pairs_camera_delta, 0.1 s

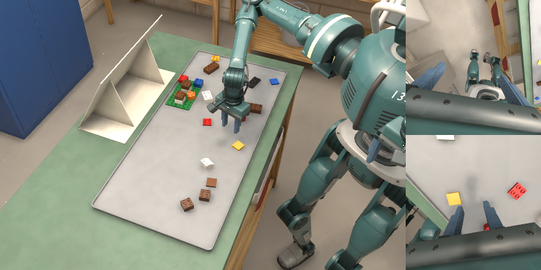R 95 -31 1413, -1 68 74, -76 -48 44, 40. L 395 84 848, 0 67 74, -56 -61 56, 110. Base. Camera 1089, 0 -67 -74

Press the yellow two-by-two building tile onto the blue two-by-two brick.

R: position x=+20 y=+29 z=-15 rotation rx=+0.0 ry=+2.0 rz=+2.2 | L: position x=+0 y=+0 z=+0 | base forward=+0 left=+0 turn_left=+0.0
